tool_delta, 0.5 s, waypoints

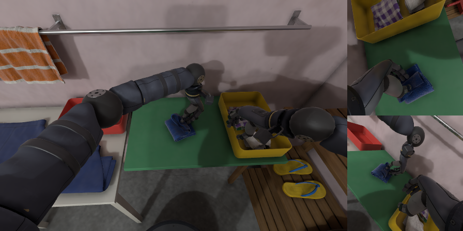R 210 444 309, -13 99 10, -38 -14 91, 33, tips 15 23 124, 21 71 125, 4 71 125, -12 72 122, -28 74 110. L 54 539 426, -52 82 -24, -74 -57 -35, 18, tips 15 -30 125, 21 -63 126, 4 -64 126, -12 -63 121, -28 -64 109. Base. Head 0 50. Camera 1417, 0 77 64, 100 0 0

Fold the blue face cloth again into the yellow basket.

R500500500500500500499t500500500i500500500m500500500r500501500l500500500 L500494474523500500518t500508500i500492500m500492500r500490500l500491500 B500500500
